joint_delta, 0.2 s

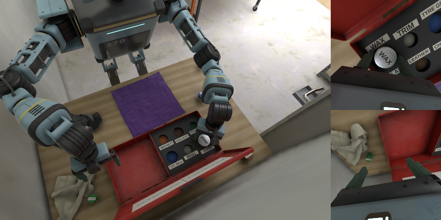R joints 123 39 -89 74 -95 83 -146, 663 -287 997, 27 1 -96, -3 100 1, 110. L joints 98 14 -54 51 59 -87 -15, 699 147 884, 18 -18 -97, -69 -72 0, 66. Torso joints 403. Base. Camera 837 -153 1690, -39 23 -89, 42 91 5

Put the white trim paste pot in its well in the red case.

L507509506524504479513500
